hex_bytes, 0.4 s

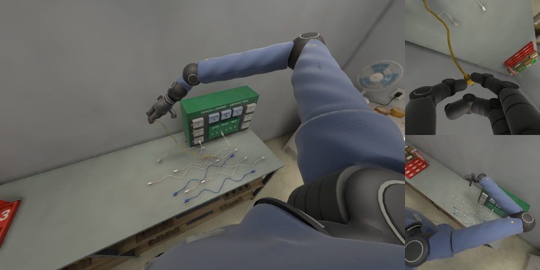R -291 504 592, -70 71 4, -44 -38 -82, 0, tips 0 -22 167, 15 5 174, -15 -25 119. Base. Head -24 47. Camera 923, 0 73 68, 100 0 0

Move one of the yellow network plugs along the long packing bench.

57B9474F27C384D770FF9800800800800800800800800800800800800800800
